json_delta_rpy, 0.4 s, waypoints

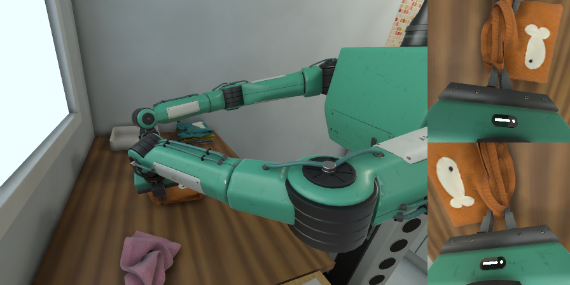R 730 -148 799, -21 17 -96, 97 18 -18, 25. L 704 -19 804, -8 -38 -92, -98 -15 15, 5. Base. Camera 643 503 1227, -15 -90 -41, -99 13 8

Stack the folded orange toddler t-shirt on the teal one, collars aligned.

{"right": {"position": {"x": -4.9, "y": -0.3, "z": -4.2}, "rotation": {"roll": -0.3, "pitch": 2.3, "yaw": 0.6}, "grip": 0.15}, "left": {"position": {"x": 0.3, "y": -0.2, "z": -0.5}, "grip": 0.00}, "base": {"forward": 0.0, "left": 0.1, "turn_left": 0.0}}
